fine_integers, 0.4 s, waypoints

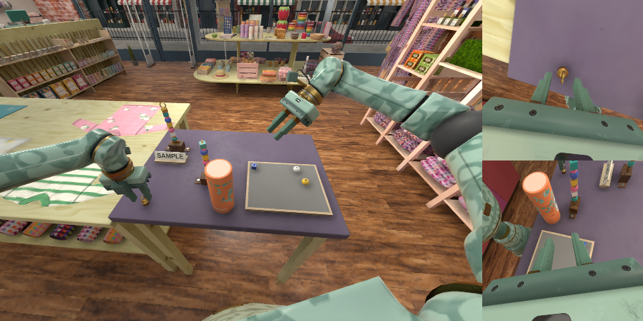R 502 -213 1184, -9 71 -70, 99 14 1, 32. L 485 234 1010, -1 -1 -100, -14 -99 1, 38. Base. Camera 117 -18 1472, 70 -16 -70, -23 -97 0
50223,-21340,118369,-16173,-18609,-6853,3204,48476,23365,101045,31257,-2219,-215,3800,0,0,0

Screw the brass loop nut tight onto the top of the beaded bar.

50186,-21272,118359,-16186,-18458,-6903,3204,48542,23460,98262,31266,-2218,-170,3800,-9,7,0
